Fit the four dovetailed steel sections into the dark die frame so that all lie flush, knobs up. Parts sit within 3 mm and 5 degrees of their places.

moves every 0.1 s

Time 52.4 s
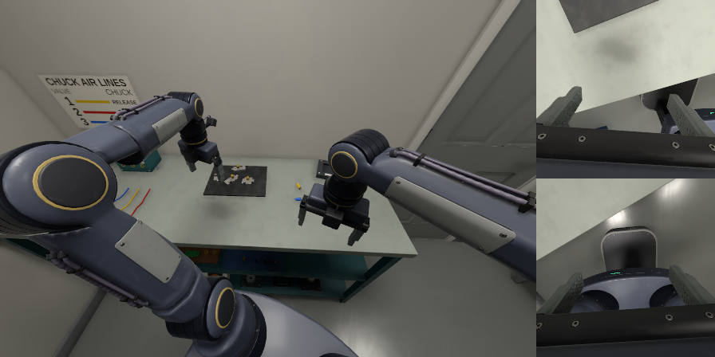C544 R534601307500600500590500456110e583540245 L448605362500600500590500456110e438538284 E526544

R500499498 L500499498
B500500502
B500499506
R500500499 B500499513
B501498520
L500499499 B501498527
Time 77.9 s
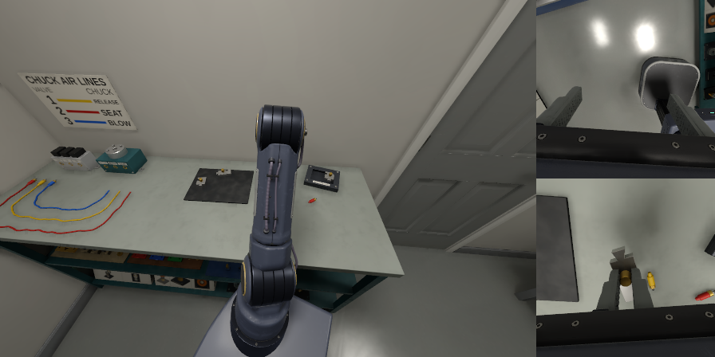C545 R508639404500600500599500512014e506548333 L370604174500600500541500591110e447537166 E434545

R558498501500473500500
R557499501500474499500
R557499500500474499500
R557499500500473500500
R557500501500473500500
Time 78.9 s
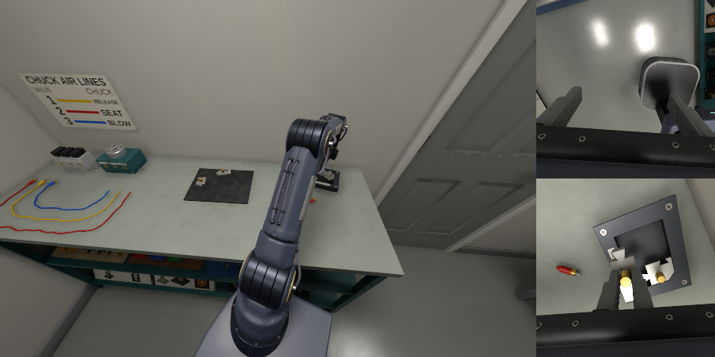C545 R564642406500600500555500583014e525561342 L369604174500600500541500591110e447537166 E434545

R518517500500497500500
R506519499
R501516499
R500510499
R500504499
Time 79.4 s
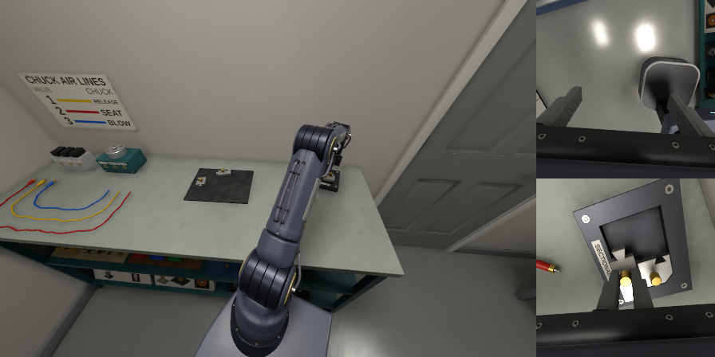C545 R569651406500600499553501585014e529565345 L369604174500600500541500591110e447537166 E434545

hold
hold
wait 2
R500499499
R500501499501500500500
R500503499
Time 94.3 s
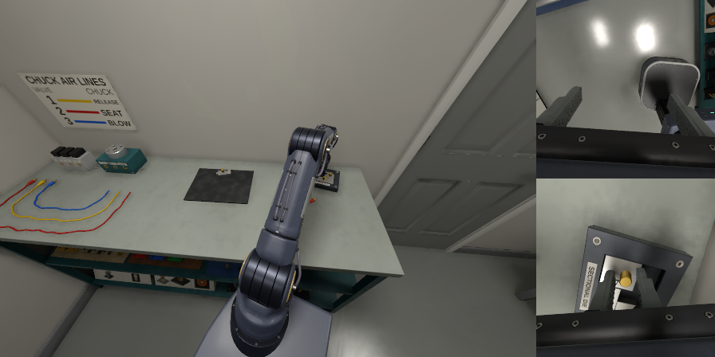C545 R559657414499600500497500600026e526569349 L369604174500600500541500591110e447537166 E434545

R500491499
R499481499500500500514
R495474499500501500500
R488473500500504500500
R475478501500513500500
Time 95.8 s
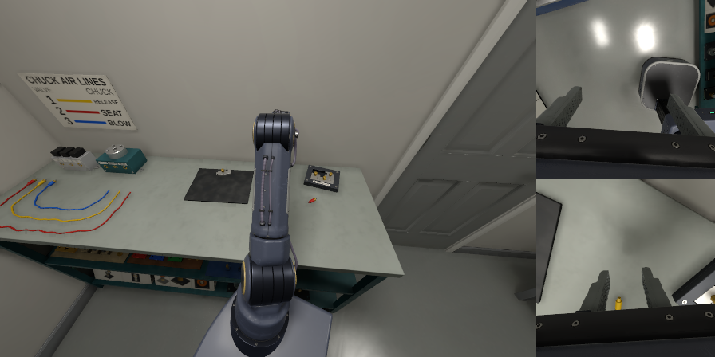C545 R510643417500600501593500538040e503557344 L370604174500600500541500591110e447537166 E434545

R457499502500534500500
R455499502500535500500
R456499502500535500500
R455499502500535501500
R455499502500535501500
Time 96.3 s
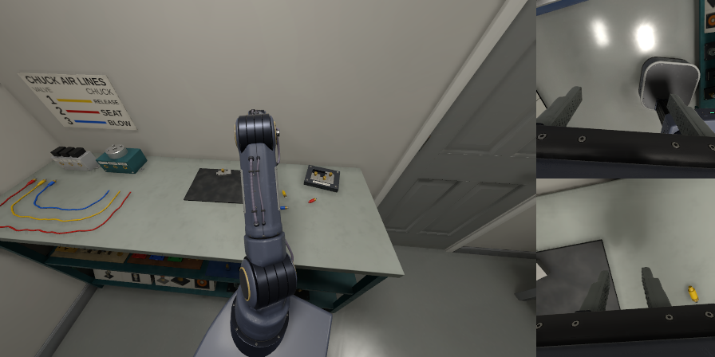C545 R487643419500600500597500477040e493558345 L370604174500600500541500591110e447537166 E434545

R456499502500536500500
R456500502500535500500
R456500502500535500500
R456500502501535501500
R455500503501535501500
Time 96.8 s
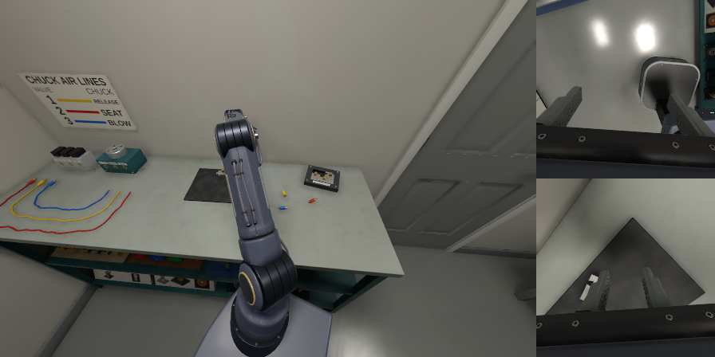C545 R463643421500600500565500424040e480562346 L370604174500600500541500591110e447537166 E434545

R456501502500535500500
R457504502500532500500
R458506502500528500500
R467508502500519501500
R477510501501510501500
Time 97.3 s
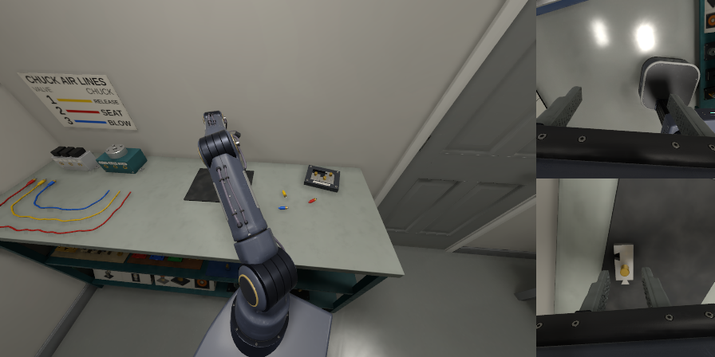C545 R443646422500600500523500403040e467572349 L370605174500600500541500591110e448537166 E434545

R488511500501504500500
R495509499500501500500
R500505500
hold
hold
hold
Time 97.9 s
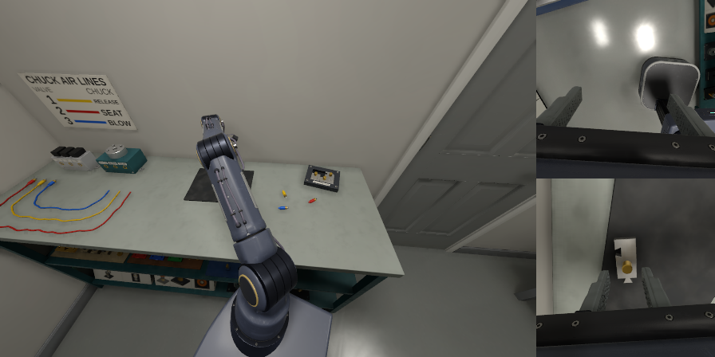C545 R441650422500600500522500402040e465575350 L370604174500600500541500591110e447537166 E434545

R501505498
R501511497
R501516497
R501517498
R501514499
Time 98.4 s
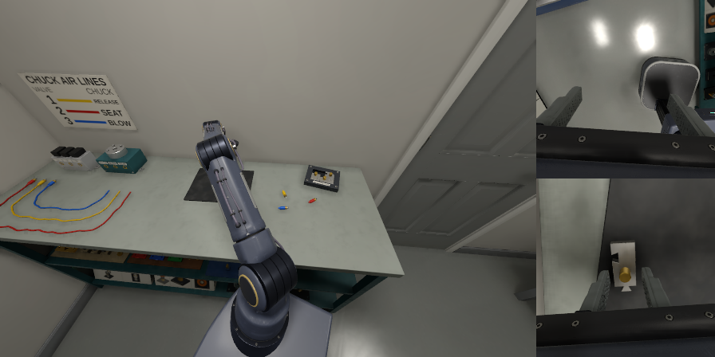C545 R441657421500600500522500402040e465576350 L370604174500600500541500591110e447537166 E434545

R501509499
hold
hold
hold
R500499500500500500460
hold
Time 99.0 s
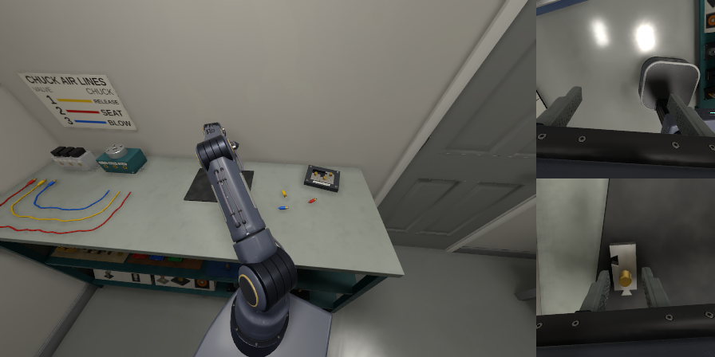C545 R441658422500600500522500402040e464577350 L370604174500600500541500591110e447537166 E434545

hold
hold
hold
R501499499
hold
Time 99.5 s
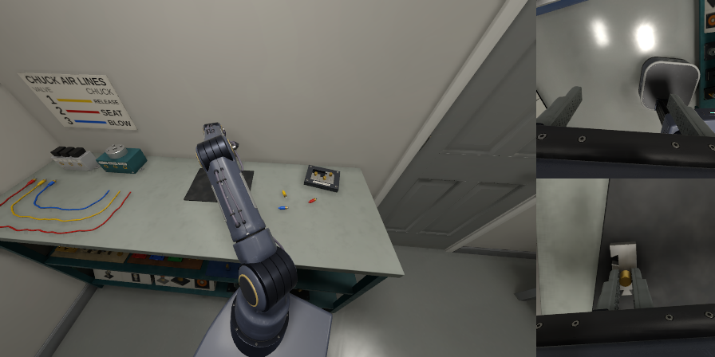C545 R441658422500600500522500402014e464577350 L370604174500600500541500591110e447537166 E434545

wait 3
R501491499
R503481499500499500500
R511468499501494500500
R522462499501487500500
R536465499500477500500
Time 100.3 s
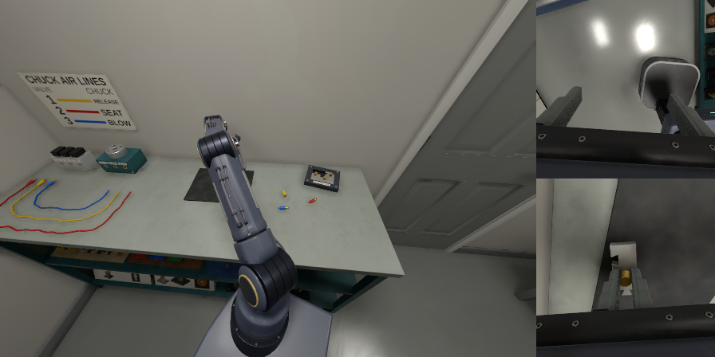C545 R445648421500600501531500405014e468571348 L370604174500600500541500591110e448537166 E434545

R546474499499470500500
R553483499499467500500
R555488498500466500500
R555492498500466500500
R557495498500465500500
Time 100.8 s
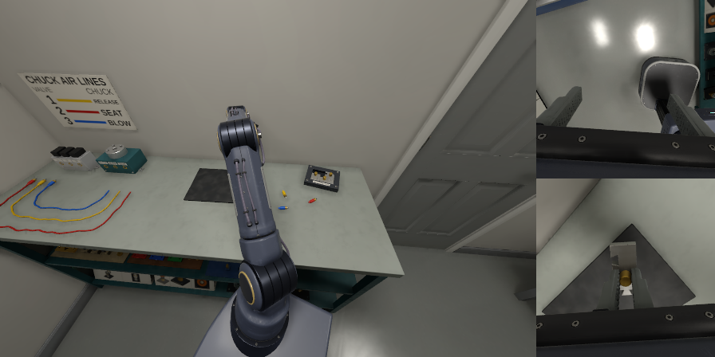C545 R471639421500600500578500437014e483561346 L370604174500600500541500591110e447537166 E434545

R556497498500465500500
R557498499500465500500
R555498499500466500500
R556499498500466499500
R556498498500466500500
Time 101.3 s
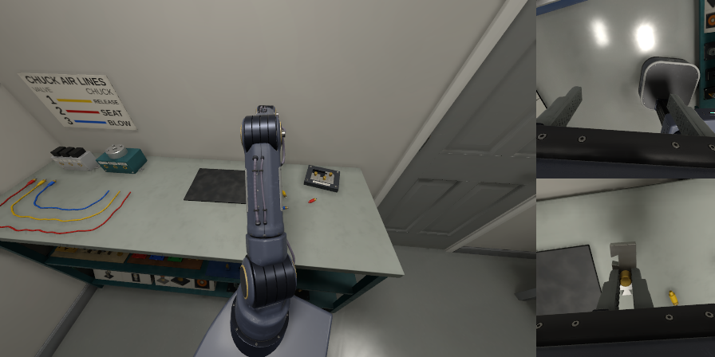C545 R500639421500600500600500494014e497558346 L370604174500600500541500591110e447537166 E434545

R557498498500465500500
R557498499500465500500
R555498499500466500500
R556498499500466500500
R556499498501465500500
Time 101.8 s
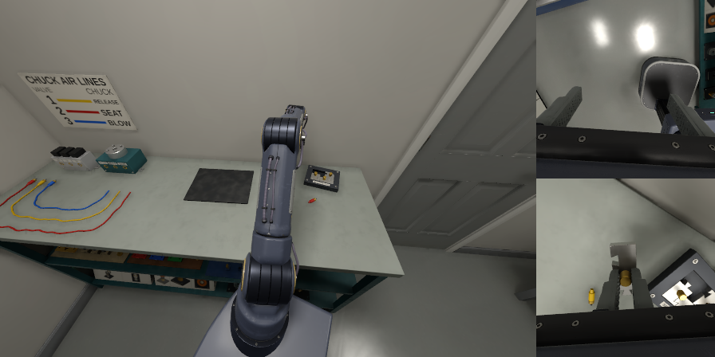C545 R529639421500600499585501553014e510561348 L369604174500600500541500591110e447537166 E434545

R556500498501465500500
R556501498500465499500
R554503498500468499500
R552505498500471500500
R544507499501478500500
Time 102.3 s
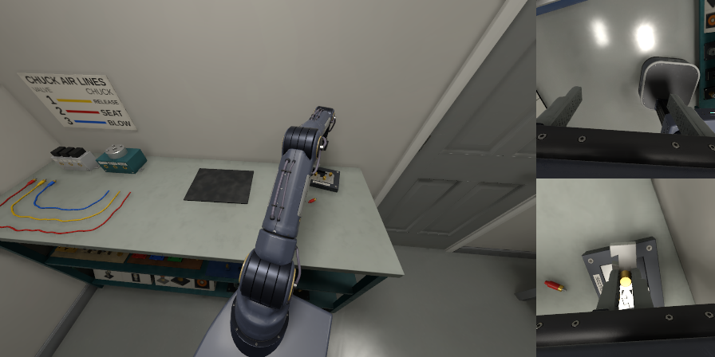C545 R557641420500600499541501591014e524570351 L369604174500600500541500591110e447537166 E434545

R534511499501487500500
R519516499
R508521498
R501517499
R500511499
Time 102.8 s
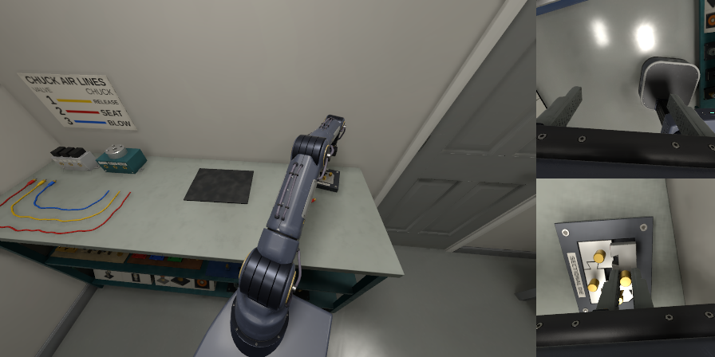C545 R567650420500600500531500595014e529577353 L369604174500600500541500591110e447537166 E434545

R500503499500499500500
hold
hold
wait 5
R499500499
R499502498
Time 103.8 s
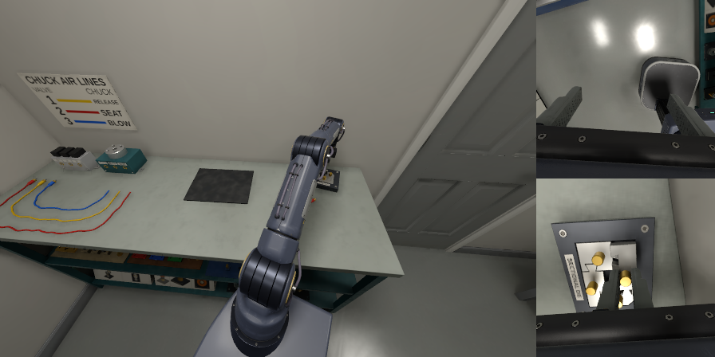C545 R567652420500600500530500595014e529578353 L369604174500600500541500591110e447537166 E434545

R500503498
R500503499
R500504499
R500505499
R500505499
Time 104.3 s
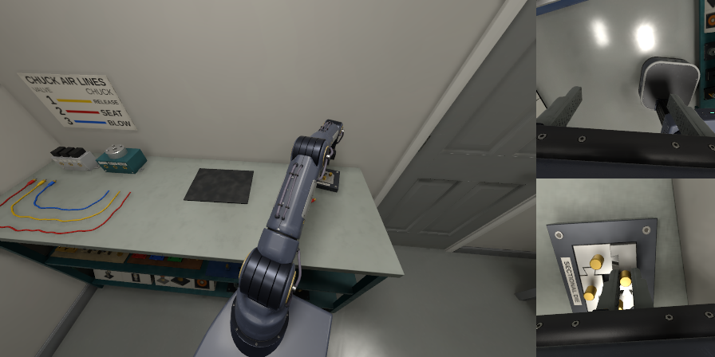C545 R567655420500600500530500595014e529578354 L369604174500600500541500591110e447537166 E434545

R500505499
R500504498
R500502498
hold
hold
R500500499500500500512
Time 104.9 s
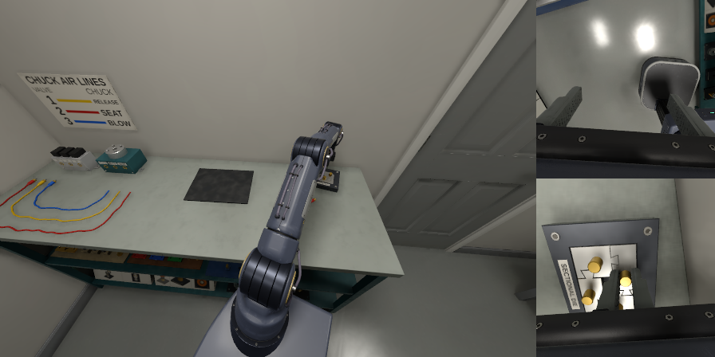C545 R567657420500600500530500595014e529579354 L369604174500600500541500591110e447537166 E434545

hold
hold
hold
R500495499
R500488499
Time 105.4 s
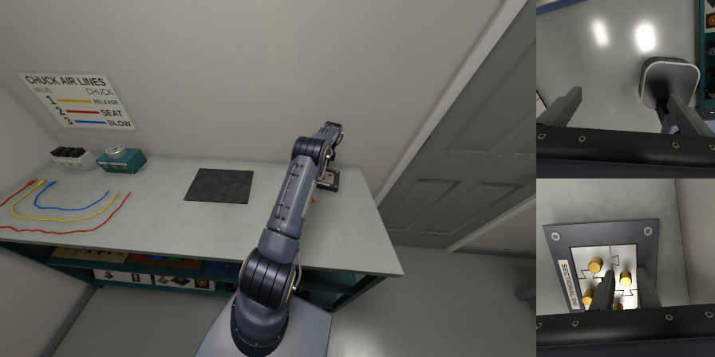C545 R567656420500600500530500595026e529579354 L369604174500600500541500591110e447537166 E434545

R500476499
R500464499
R499458497
R498455495
R497461491
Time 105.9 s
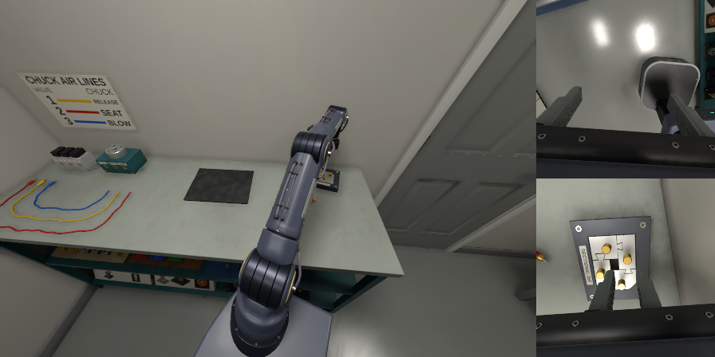C545 R566637419500600500530500595026e528573351 L369604174500600500541500591110e447537166 E434545

R495470488
R492481484
R490491481
R492497482
R494499486
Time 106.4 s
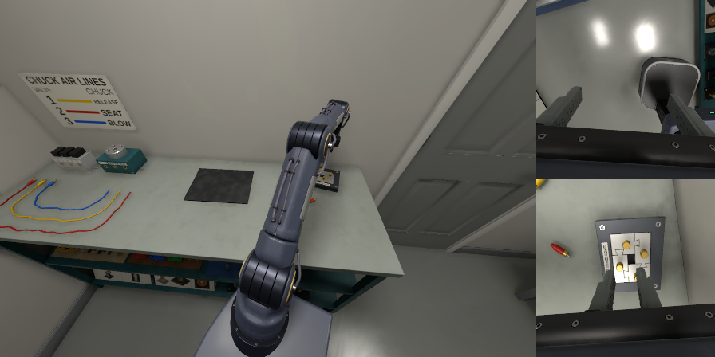C545 R562631411500600500530500595026e525562344 L369604174500600500541500591110e447537166 E434545

R497499492
R499499496
hold
hold
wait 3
R500500500
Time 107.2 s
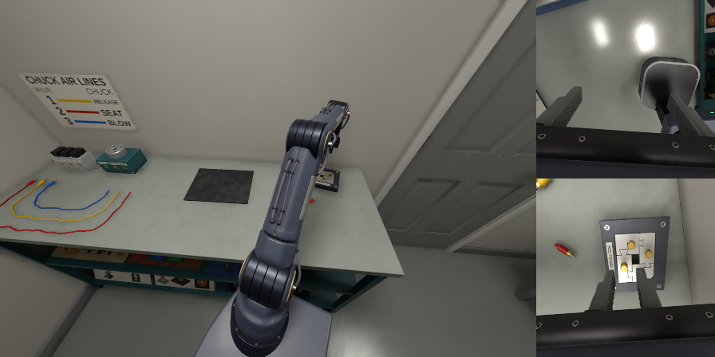C545 R562631410500600500530500595026e524560343 L369604174500600500541500591110e447537166 E434545

hold
hold
hold
hold
hold
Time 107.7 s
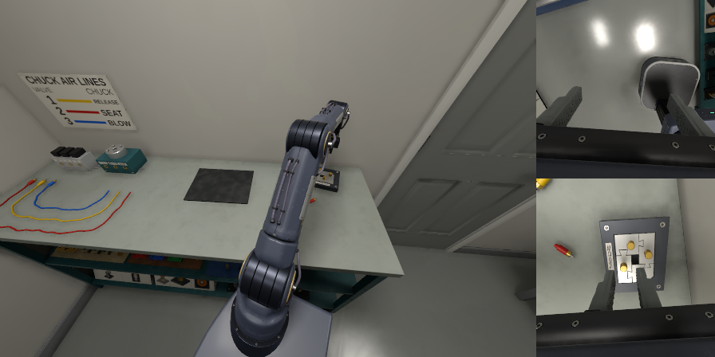C545 R562631410500600500530500595026e524561343 L369604174500600500541500591110e447537166 E434545

hold
hold
hold
hold
hold
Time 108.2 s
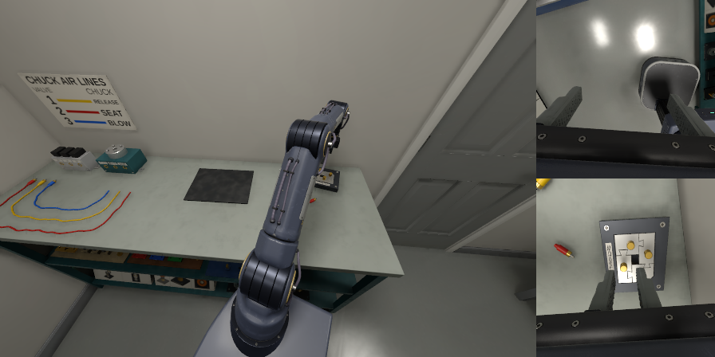C545 R562631410500600500530500595026e524560343 L369604174500600500541500591110e447537166 E434545

done
